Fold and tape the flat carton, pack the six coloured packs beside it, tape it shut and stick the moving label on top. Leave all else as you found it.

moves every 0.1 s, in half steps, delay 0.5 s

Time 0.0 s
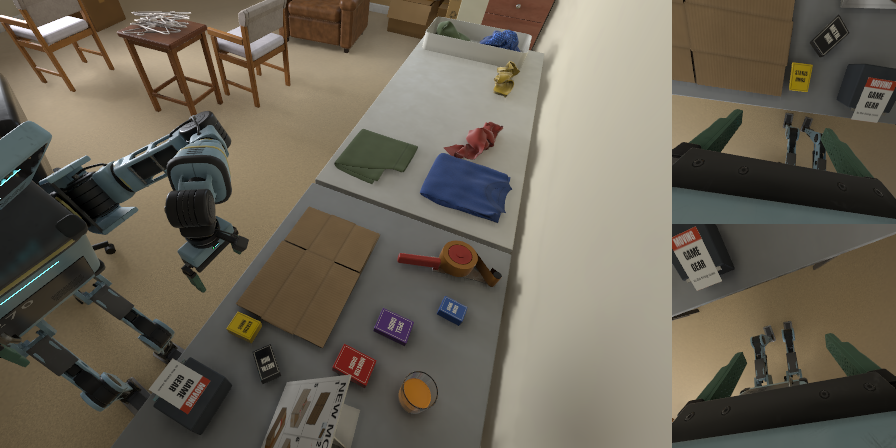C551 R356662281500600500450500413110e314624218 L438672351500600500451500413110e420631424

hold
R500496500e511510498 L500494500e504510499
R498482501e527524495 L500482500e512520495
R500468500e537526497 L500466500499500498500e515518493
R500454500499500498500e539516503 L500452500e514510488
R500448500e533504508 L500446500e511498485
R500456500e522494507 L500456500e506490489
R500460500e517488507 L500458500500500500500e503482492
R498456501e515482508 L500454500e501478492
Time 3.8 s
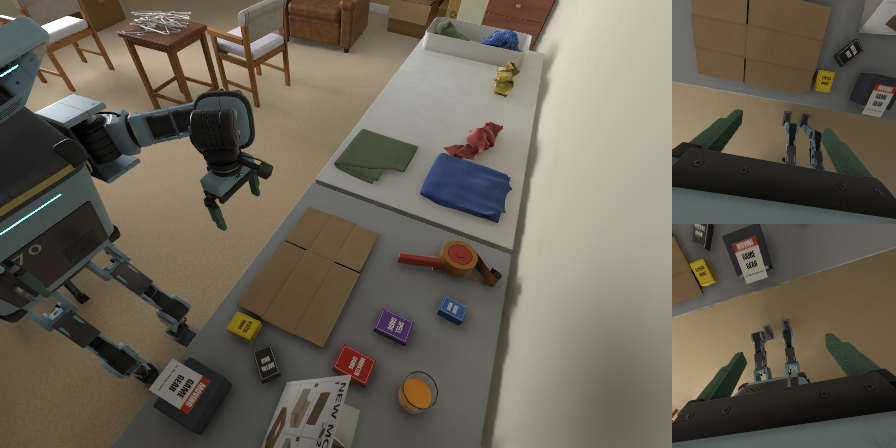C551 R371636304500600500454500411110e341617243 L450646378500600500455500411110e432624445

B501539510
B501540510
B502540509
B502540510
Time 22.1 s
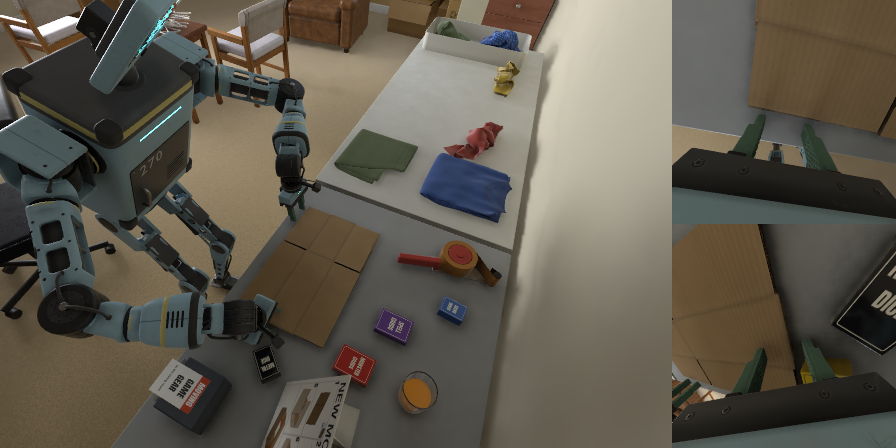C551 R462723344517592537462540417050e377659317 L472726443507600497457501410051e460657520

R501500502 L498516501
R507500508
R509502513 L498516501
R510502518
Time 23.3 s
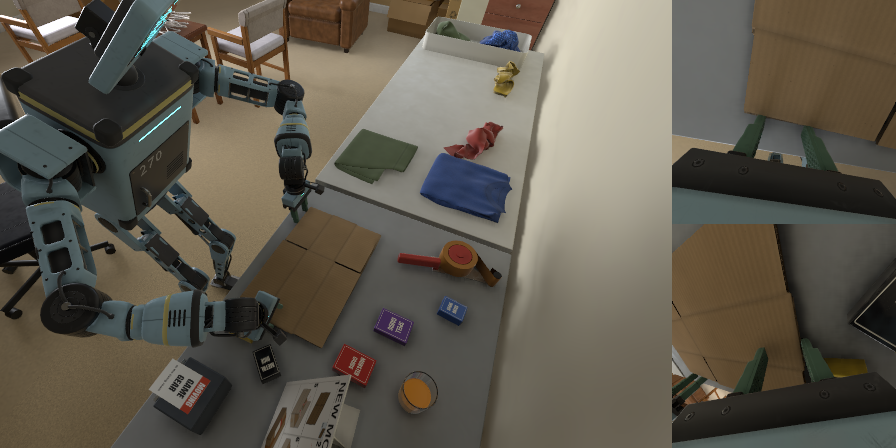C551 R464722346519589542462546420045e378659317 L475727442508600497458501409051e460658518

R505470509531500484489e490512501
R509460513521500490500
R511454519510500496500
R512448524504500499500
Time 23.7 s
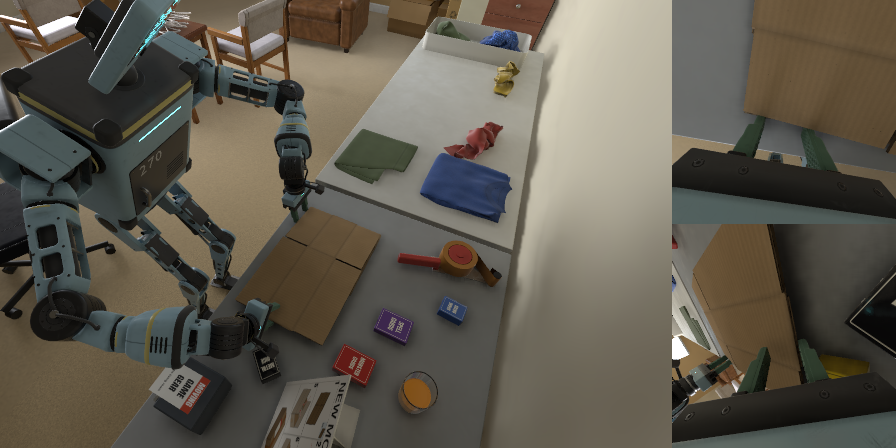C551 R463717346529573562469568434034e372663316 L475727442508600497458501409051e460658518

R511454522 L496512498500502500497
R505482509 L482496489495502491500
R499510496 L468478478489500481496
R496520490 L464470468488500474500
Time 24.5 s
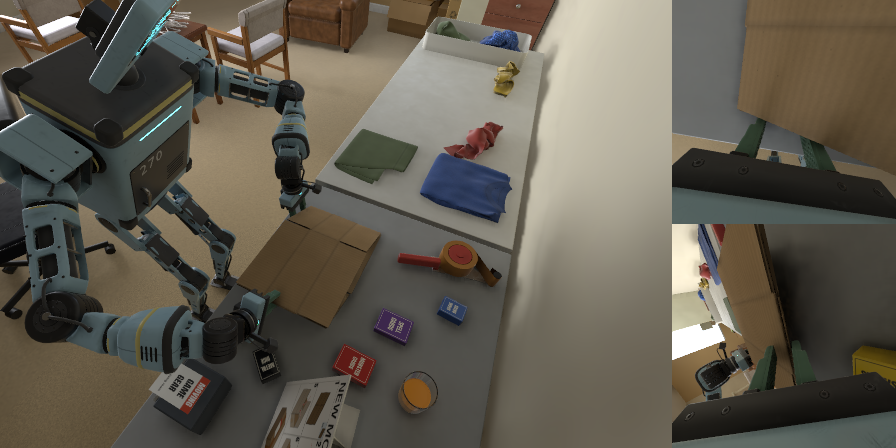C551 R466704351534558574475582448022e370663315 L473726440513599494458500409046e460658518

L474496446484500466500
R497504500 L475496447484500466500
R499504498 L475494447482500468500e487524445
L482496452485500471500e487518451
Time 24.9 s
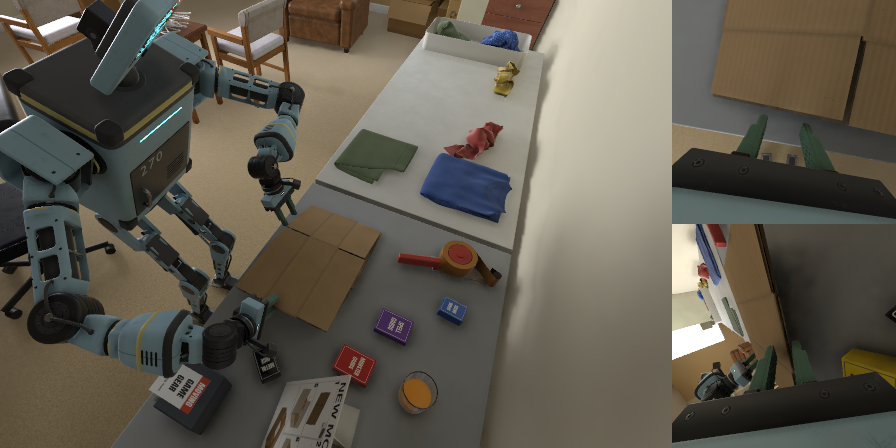C551 R465707349534557574476582448022e370665316 L466721431535592484458500409046e461658515

R500502500 L497496457489500478500e489512459
L519504467494500487500e495506476
L533510477
L528518486
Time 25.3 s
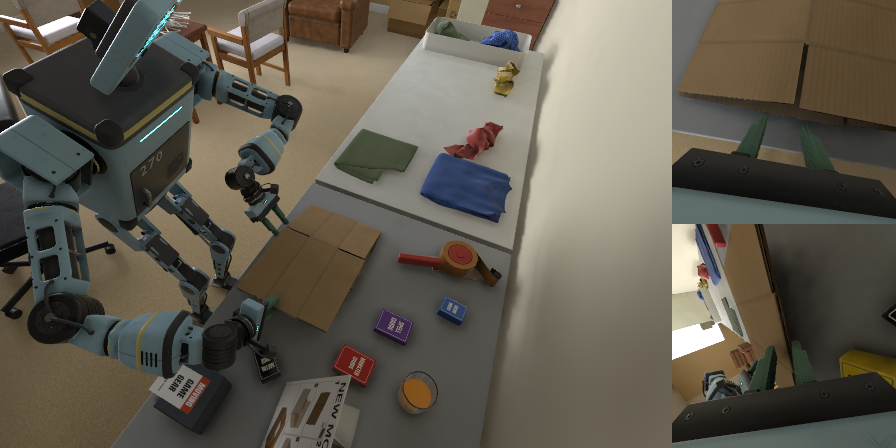C551 R465707349534557574476582448022e370665316 L461720419557578474458501409046e459664505

L516526494
L507532496
L506530498
L502520499
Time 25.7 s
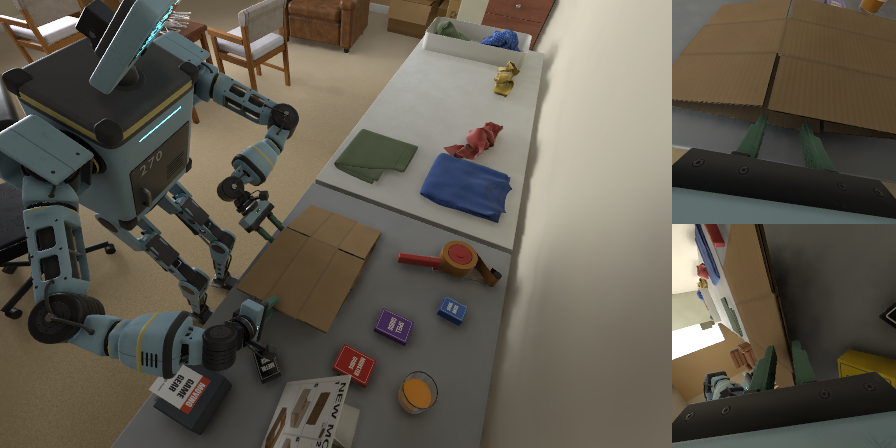C551 R465708349534557574476582448022e370665316 L462720411568567469458501409046e457667496

hold
L498518504
hold
hold
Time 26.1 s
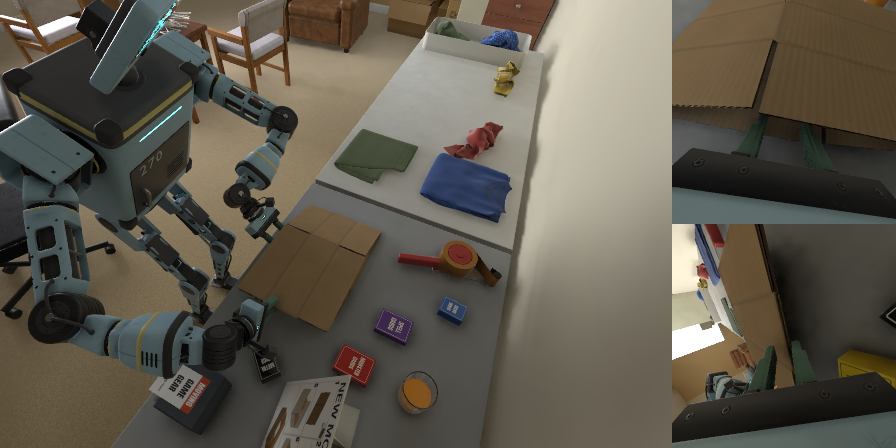C551 R465708349534558574476582448022e370665316 L466725409568566469458501409046e456669495

hold
R503500500
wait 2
R510474518500500500517
R520446535500500500529
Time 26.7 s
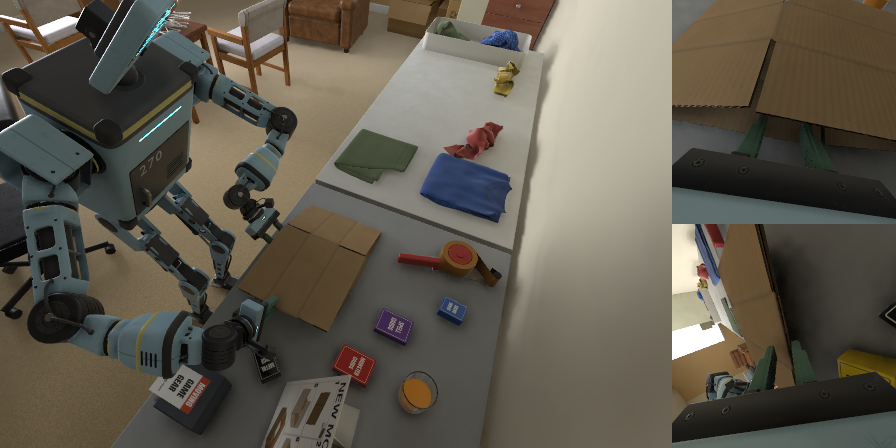C551 R465708349534558574476582448022e370665316 L466725409569565468457501409046e455670495

R525436544e515474495
R524440546502500499522e517476498
R524442546e520480501
R526442552502498499507 L500518503
R528450557
R532454565
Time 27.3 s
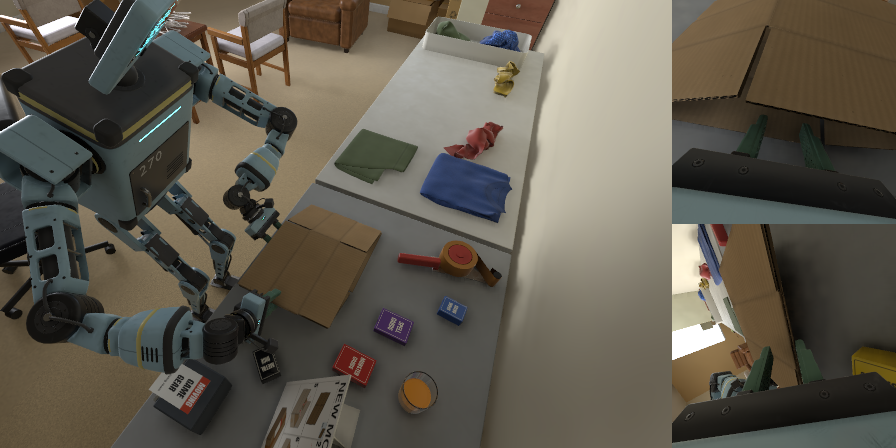C551 R466702352534558574475582448040e371663316 L466725409569565468457501409046e455670495

R536462569
R537470574
R537480574
R537488576e546492529
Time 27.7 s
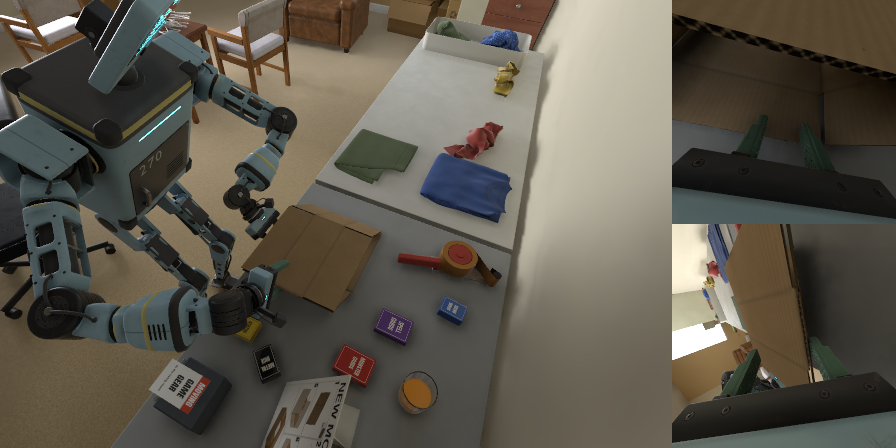C551 R471690362534558574476582448069e375658316 L466725409569565468458501409046e455670495

R538500578e546496532
R540506577e546502537
R539518575e544508541
R534516563
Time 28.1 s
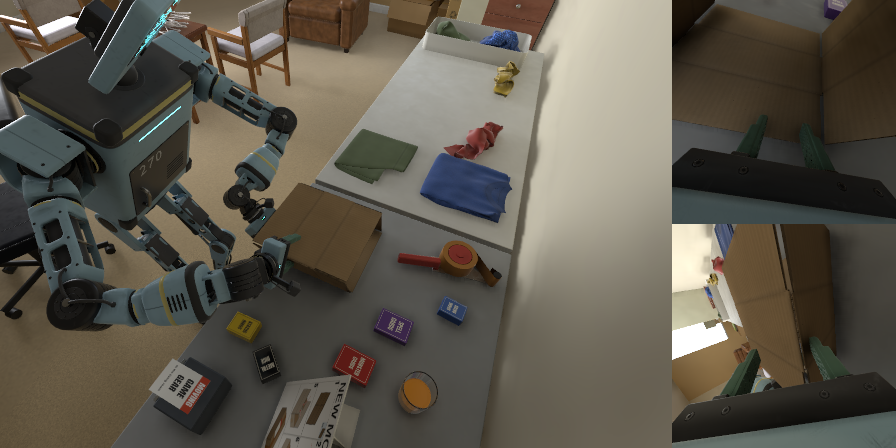C551 R478681377534558574476582447069e384656320 L466725409569565468458501409046e455670495

R509506513
R483488459 L498516504
R470484428 L494508505
R467490428 L491494508501500504503e505490506
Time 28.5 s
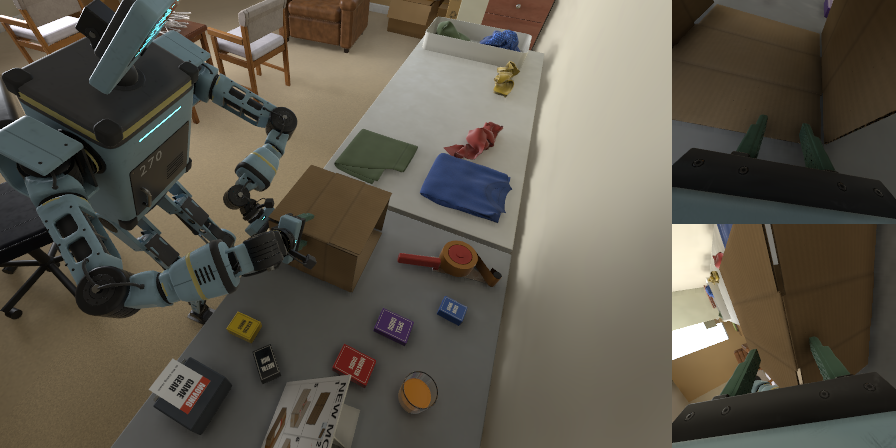C551 R485680394534558574476582447069e394656327 L466725409569565468458501409046e455670495

R471496435 L487476516498500501503e509484511
R475498447 L481458524497500497505e510484518
R484500469 L467452544494500490500e508490528
L463448558491500481504
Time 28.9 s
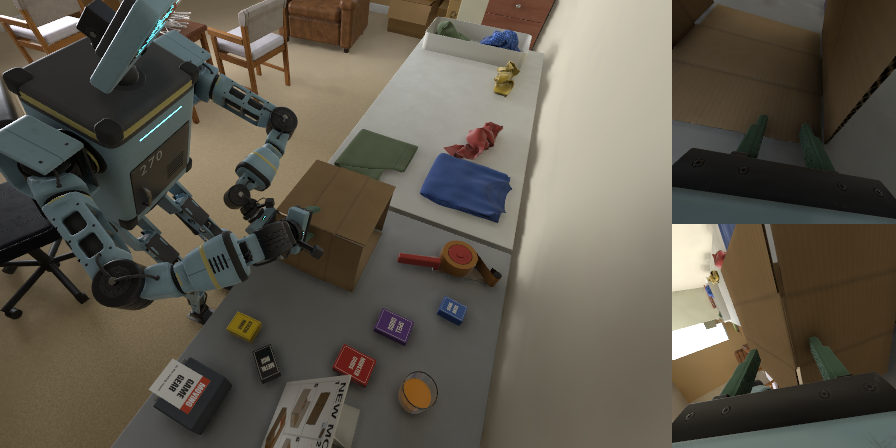C551 R487681397534558574476582447069e396656329 L466725409569565468457501409046e455670495

L478456566492500475500
L501464565494500471503
L521470564494502468500e508482552
R500502500 L534472563494502466503e507476554
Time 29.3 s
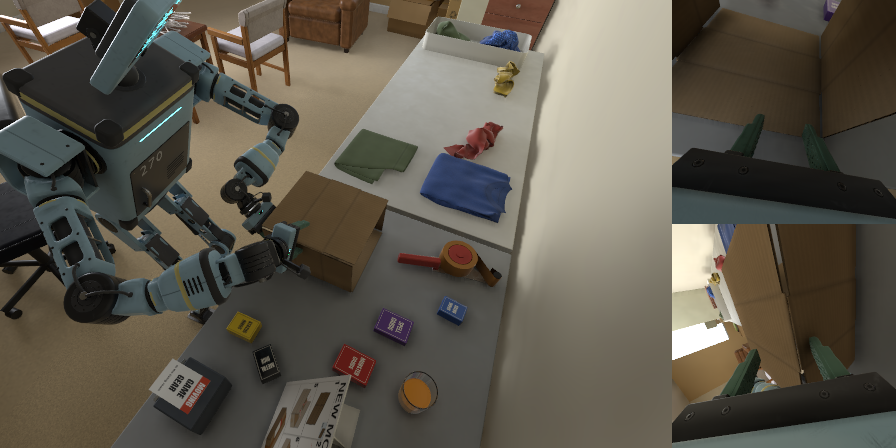C551 R481679383534558574476582448069e388656322 L463720412569565468457501410054e457667497

L537472564495502464500e506476556
L535474565495502464503e497490566
L537474564494502466500e485506584
L535474562494504466503e475514593
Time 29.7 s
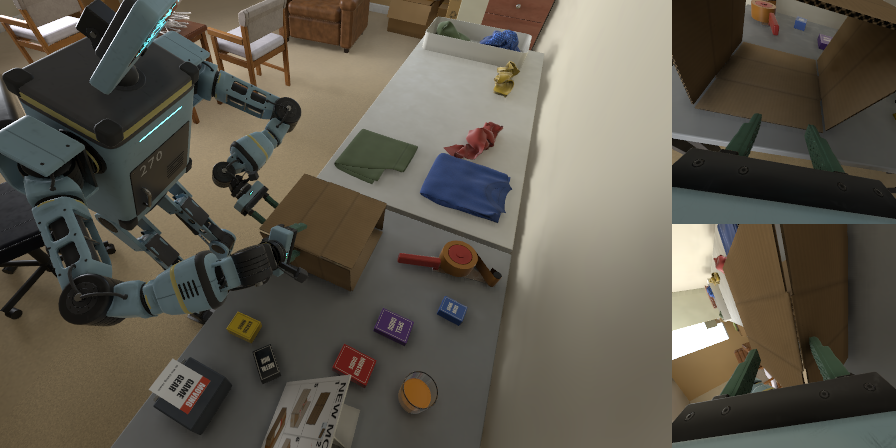C551 R480679382534558574476582448069e387656322 L458710425578551464457503410061e458666506

L534474563495504464500e468514594
L531474560495502467500e469502580
L520484538497502479500e481496545
hold
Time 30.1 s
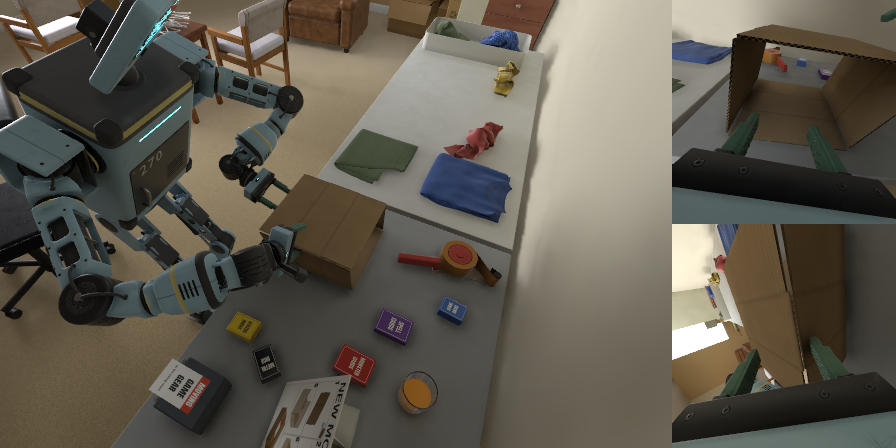C551 R480679382534557574476582448069e387656322 L465704439588527461456511411067e459662519

hold
hold
hold
hold
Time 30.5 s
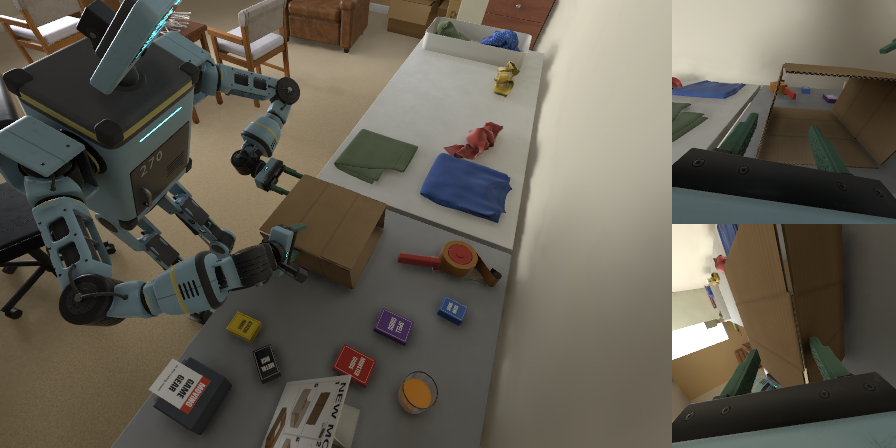C551 R480679382534558574476582448069e387656322 L472698453591504458458519411070e453663539

L501502502
hold
R498500501
hold
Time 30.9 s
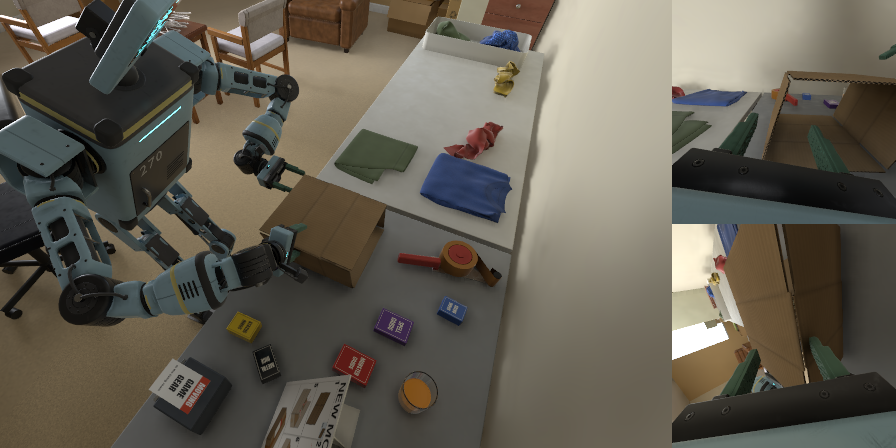C551 R480679382534558574476582448069e387656322 L473698454590500457458520412070e452663540

hold
hold
L533502498507500496490
L561504495513502494482
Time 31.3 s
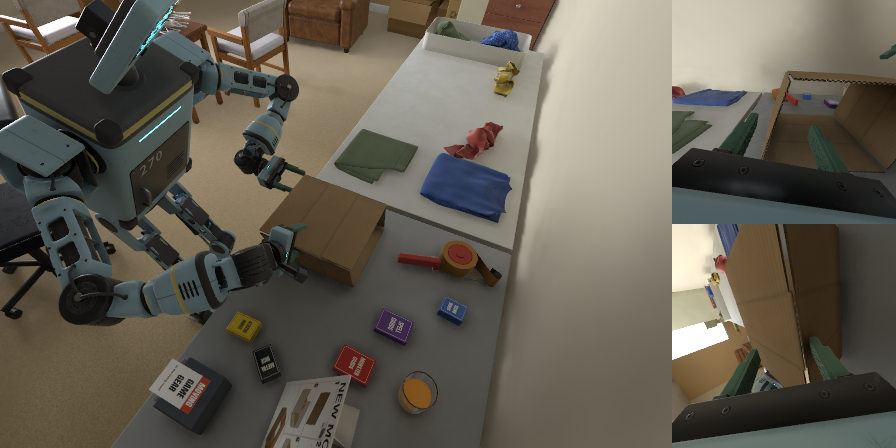C551 R480679382534558574476582448069e387656322 L473698454590500457458520412070e452663540

L565502489510502494500e512476495
L552502481504502499492e514482485
L544500478e511490482
L540498479e508492485
R500500500 L524500488
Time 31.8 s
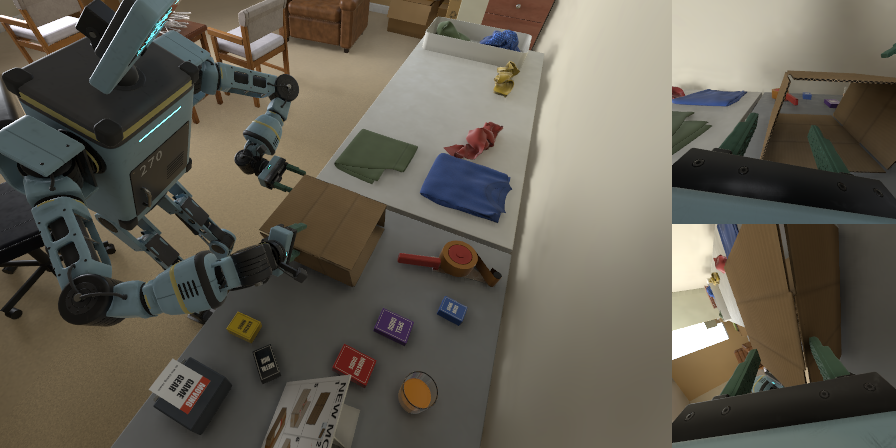C551 R480679382534558574476582448069e387656321 L476698454590500457458522412065e452662541

L509500495
hold
L500500500500500500460
L500500500500500500460
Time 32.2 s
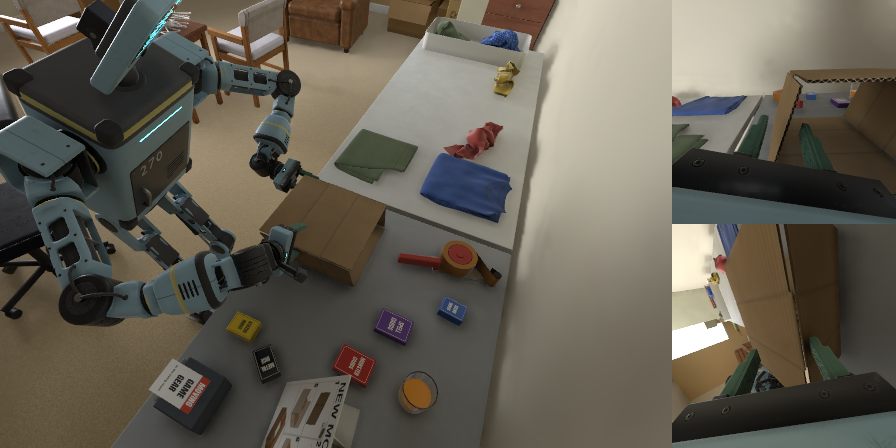C551 R480679382534558574476582448069e387656321 L488698451590500456458527414044e455658539

L500500500500500500460
L498500501500500500470
hold
hold
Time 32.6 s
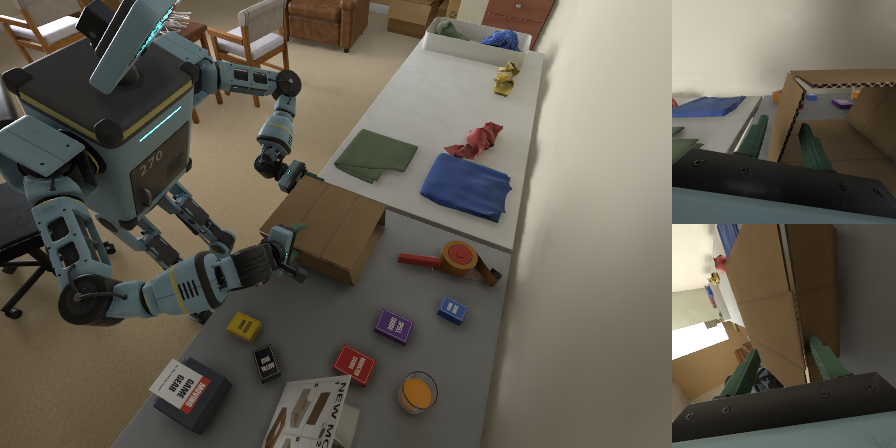C551 R480679382534558574476582448069e387656321 L492698449590501456457527414044e455658537

hold
hold
R489500472483498486500
R477500446466494473500
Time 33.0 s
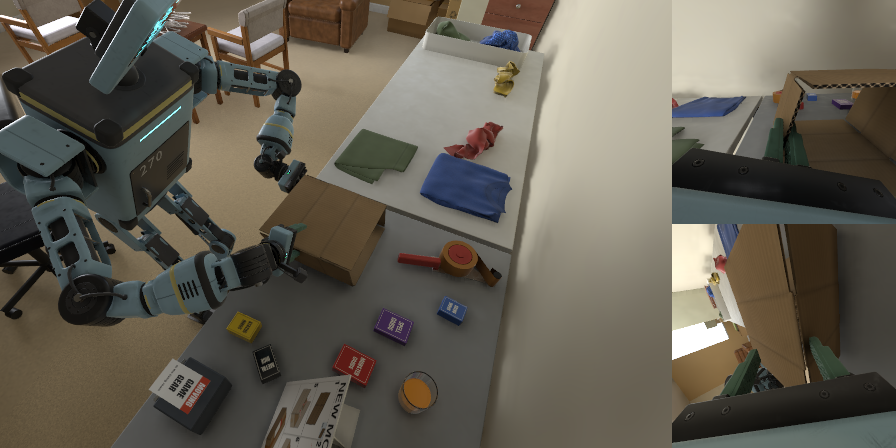C551 R480679382534558574476582448069e387656321 L492698450590500456458527413004e455658537

R471498435461494467500e445474461
R470504441460498472500
R468518448459508480500
R467530459460520487500
R465538469462528490500
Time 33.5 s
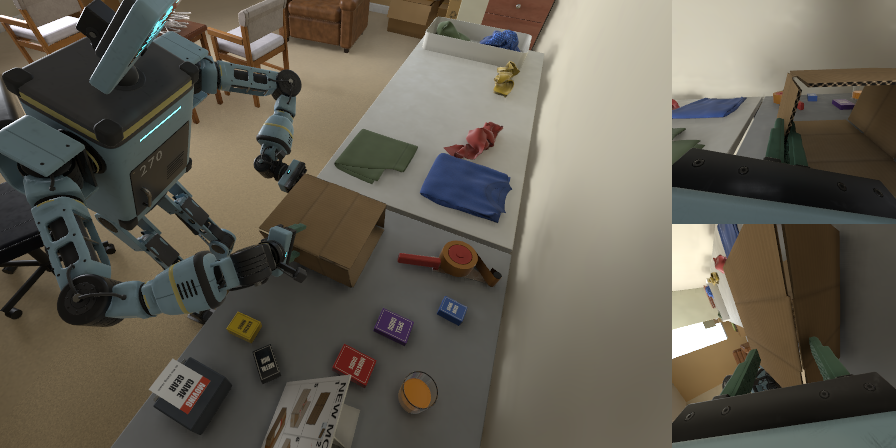C551 R479679380536560572480580444069e385655320 L492698450590500456458528414003e455658537

R462544477464532492500
R458546488467530486500
R457540503472526480500
R456538514475522474500
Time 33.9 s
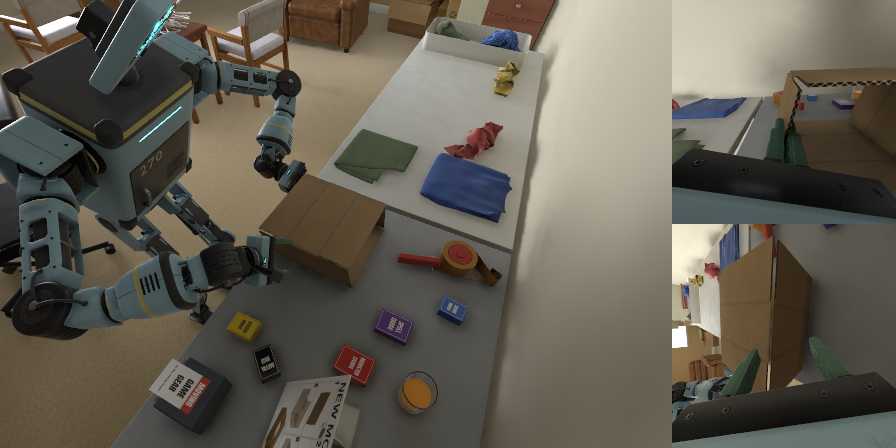C551 R473681367549570552495562422069e373650312 L492698450590500456458528414003e455658537

R457534521476520473500
R457530527478520469500
R457522539484516463500
R455516552489514459500e492572528
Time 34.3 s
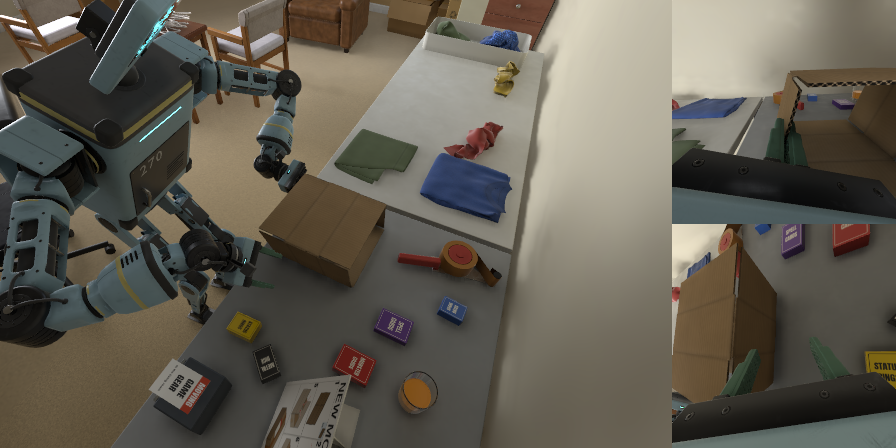C551 R464690362564575519480540411069e364650309 L492698450590500456458528414003e455658537

R455510561490512458500
R454504566493510456500
R460502569490512455500
R472500572487518458500e523598581
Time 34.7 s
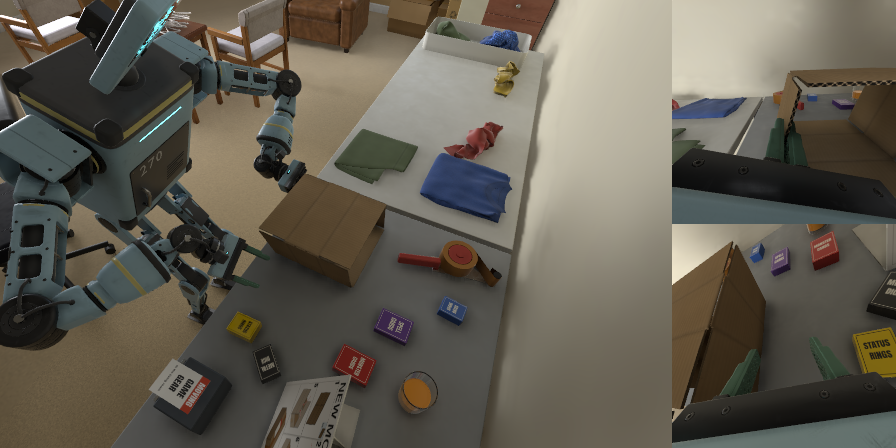C551 R455698366579561496473529408069e360659311 L492698450590500456458528414003e455658537

R505496570483526465500e552592600
R538490568479534473492e576582622
R556490547480530483500e573552603
R559492513488518492482e553516555
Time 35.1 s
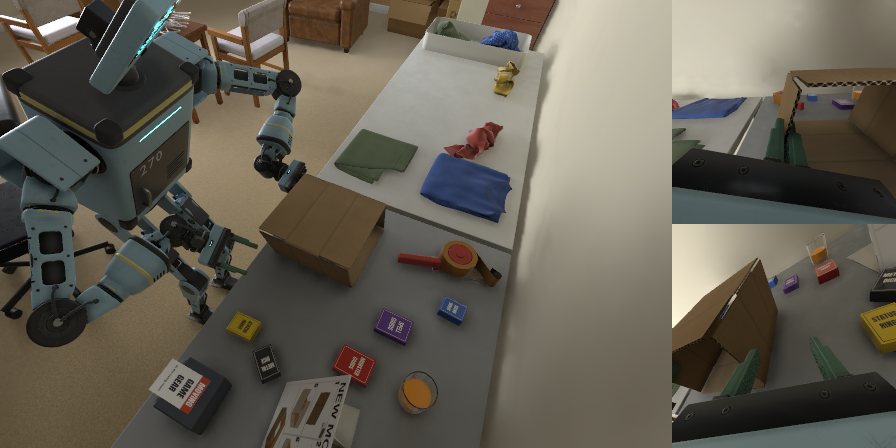C551 R445700379593534485474533409069e358676318 L492698450590500456458528414003e455658537

R561496485495508497500e534494515
R561500473499502498460e523484496
R547500478500500500460
R519500489501500502464
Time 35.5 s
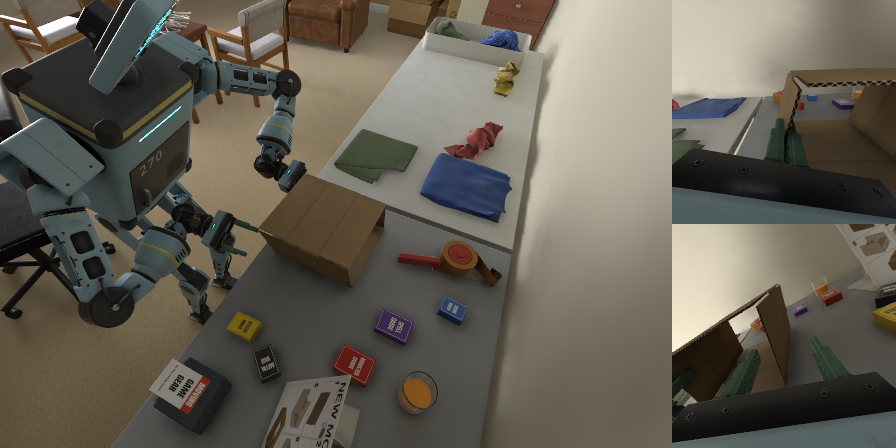C551 R445699393594506465465530411068e367696339 L492698449590500456458528414003e455658537

R503500497
hold
L500504497
hold
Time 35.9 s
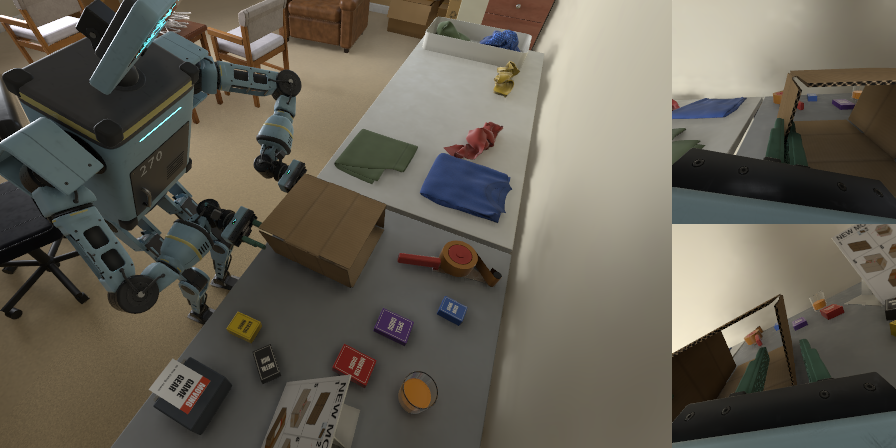C551 R458698393590499457458527413036e376697346 L492698449590500456458528414003e455658537

hold
hold
Re513488494
Re524478488
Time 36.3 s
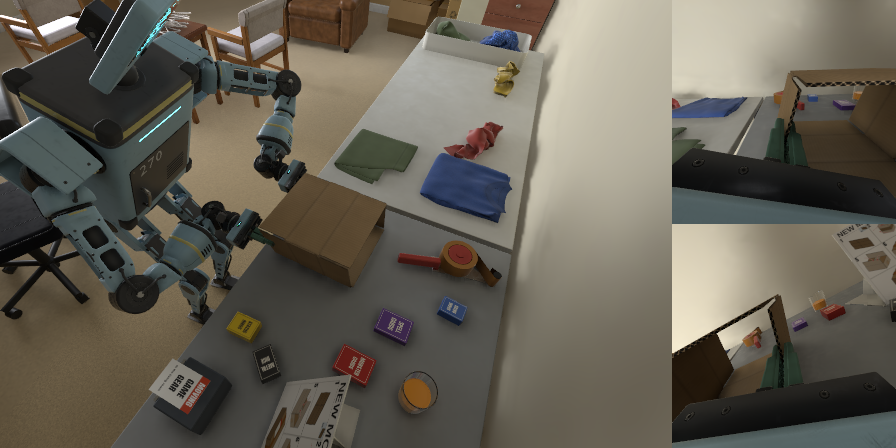C551 R460698391590500456458527414003e377696346 L492698450590500457458527413003e455658537

Re526474488
R503480503497498508500 L503478497501502510500
R507444502496498522500 L506438498498500523500e505448524
R510420502494496529500 L506406495495498531500e506426529
R507416502493494532500 L506396495495498534500e502420527
R508420501495494534500 L508402493496498535500e500422521
